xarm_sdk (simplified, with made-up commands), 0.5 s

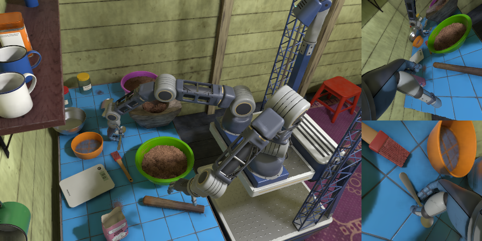R 758 -394 19, -57 -6 -82, 81 -22 -55, 26, tips 13 19 104, 16 57 103, 4 58 104, -11 60 102. L 619 211 266, 0 0 -100, -52 85 0, 81, tips 13 10 103, 18 -89 104, 3 -89 105, -11 -90 102. Camera 885 768 1202, -28 -68 -67, -94 34 5
right.set_servo_cartesian([757.6, -394.2, 18.8, -146.3, 9.9, 81.4])
right.set_gripper_position(272)
right.move_thumb(12.7, 19.2, 104.2)
right.move_index(16.4, 56.9, 103.1)
right.move_middle(3.7, 58.1, 104.4)
right.move_ring(-10.6, 59.8, 102.2)
left.set_servo_cartesian([618.7, 211.4, 265.8, 180.0, 0.0, -148.7])
left.set_gripper_position(850)
left.move_thumb(12.6, 10.3, 103.3)
left.move_index(17.8, -89.0, 104.3)
left.move_middle(3.4, -89.5, 105.3)
left.move_ring(-10.6, -90.1, 102.1)

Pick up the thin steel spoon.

right.set_servo_cartesian([756.4, -393.6, 19.2, -145.9, 9.9, 81.4])
right.set_gripper_position(419)
right.move_thumb(12.6, 18.9, 104.2)
right.move_index(17.3, 75.2, 106.4)
right.move_middle(3.6, 67.0, 106.6)
right.move_ring(-10.6, 60.0, 102.3)
left.set_servo_cartesian([618.8, 211.2, 266.0, 179.9, 0.0, -148.6])
